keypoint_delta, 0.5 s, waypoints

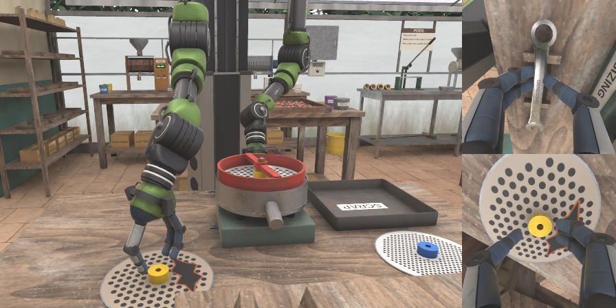R -142 359 579, 0 100 0, 60 0 80, 48, tips 0 -33 146, 12 32 147, -12 32 147. L 69 385 1018, -5 100 1, 10 2 -99, 11, tips 0 14 145, 12 -14 146, -12 -14 145. Base. Camera 1189, 0 26 97, 100 0 0

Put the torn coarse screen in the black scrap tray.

R500527500501499502497500495t500499500i500500500m500500500 L500500500498499510500500489t500478489i500517493m500522489 B500500500
